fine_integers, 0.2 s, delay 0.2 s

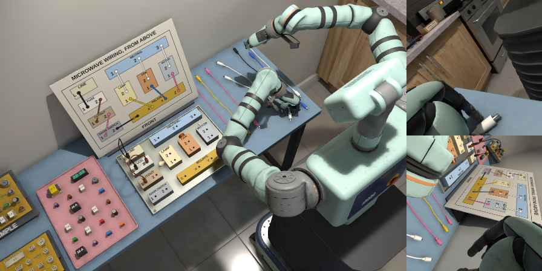R 580 -64 226, 52 -17 -84, 25 97 -4, 11, tips 13 23 104, 13 56 106, 5 37 62. L 361 -83 16, -15 10 -98, 56 83 0, 12, tips 12 -22 104, 13 -56 105, 5 -37 63. Base. Camera -118 570 1289, 42 -23 -88, -58 -81 -6
58018,-6393,22599,3132,25569,-1441,1085,1283,2289,10435,1289,5593,10550,544,3674,6250,36133,-8321,1649,-8641,-28372,-735,1161,1240,-2242,10445,1261,-5643,10520,537,-3683,6259,0,0,0

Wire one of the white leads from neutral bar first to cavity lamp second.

58024,-6400,22598,3131,25566,-1446,1127,1231,2294,10449,1244,5656,10581,542,3671,6255,36112,-8330,1184,-8520,-28405,-732,689,1245,-2738,10446,1262,-5143,10520,533,-3678,6264,0,-14,2
